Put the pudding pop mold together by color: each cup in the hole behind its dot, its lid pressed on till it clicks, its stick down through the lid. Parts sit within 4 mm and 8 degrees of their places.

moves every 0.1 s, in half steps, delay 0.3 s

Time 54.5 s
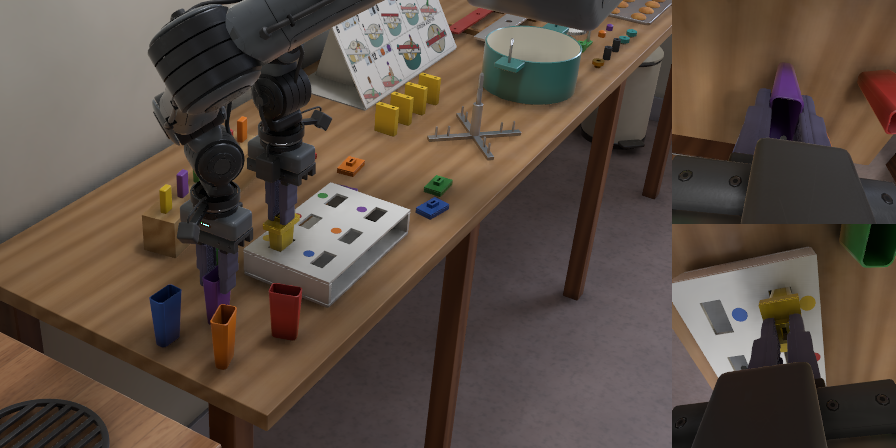C532 R490717596501600500415501553012e527617651 L468726562500600500586499450025e473611503

L500500500
hold
hold
R500498502e498492502
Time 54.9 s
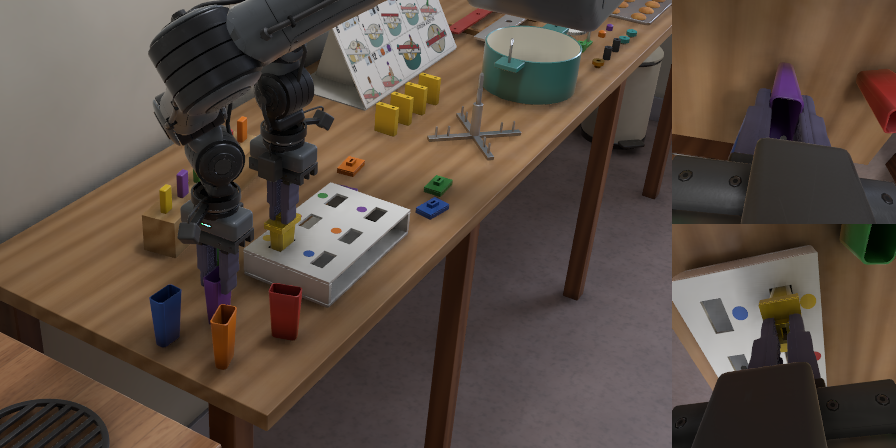C532 R491717597500600500415500553023e527617652 L468726561501600500586499450025e473611503

R502486509500506500500e495488513
R506474520500512500500 L502498500
R513482539500520500500 L511484506
R516494554500528500500 L524468515
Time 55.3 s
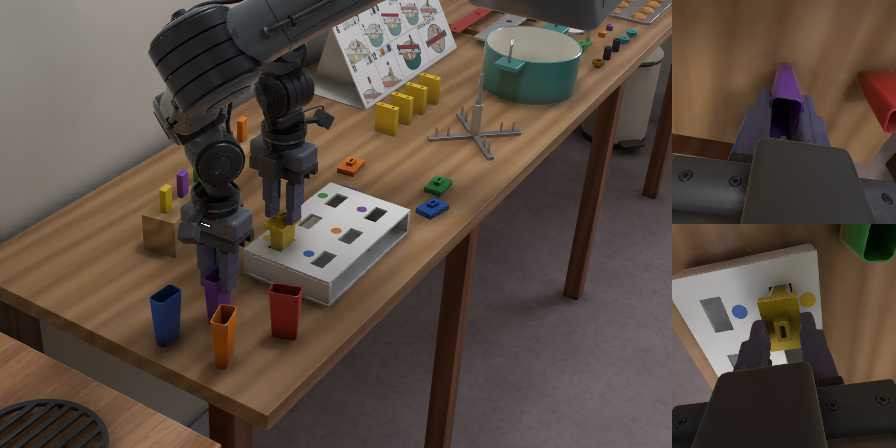C532 R491716597500600500416500555030e527615653 L468726561501600500586499450025e473611503

R521506559500534500500 L547458529
R521512559500534500500 L567456541
R521516561500534500500 L576456549500502500500
R521516561500534500500 L575458553
